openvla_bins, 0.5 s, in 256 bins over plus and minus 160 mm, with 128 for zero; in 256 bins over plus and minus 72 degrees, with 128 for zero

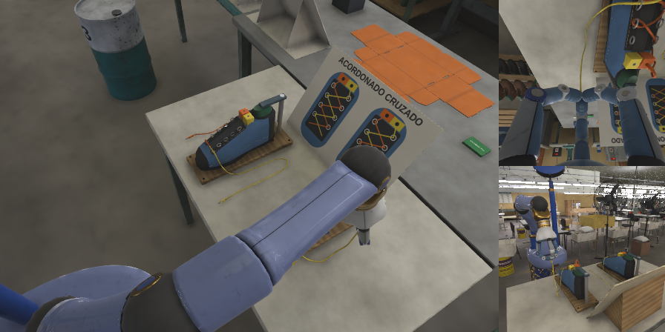R 231 115 704, 26 43 86, -3 -89 46, 0, tips 0 -9 132, 8 5 132, -5 3 131. Base. Camera 856, 0 -61 -79

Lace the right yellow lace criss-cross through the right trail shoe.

99 202 190 126 128 134 0 128 128 128 128 128 128 128 128 128 128 128 128
